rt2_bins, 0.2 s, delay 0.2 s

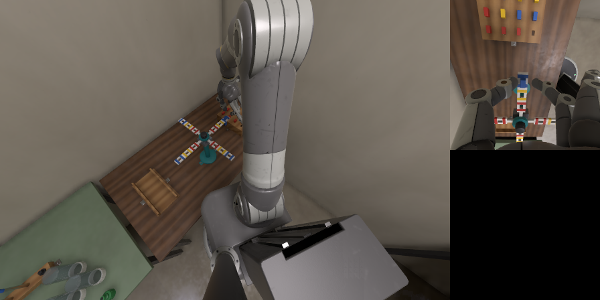R 556 -100 273, -2 -2 -100, -88 -48 2, 27, tips 0 -26 176, 30 118 163, 0 24 178, -30 124 157. Base. Camera 2 133 869, 47 -18 -86, -36 -93 0

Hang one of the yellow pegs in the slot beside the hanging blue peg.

0 140 95 106 130 124 126 211 128 128 128 128 128 128 128 128 128 128 128 128 128 128 128
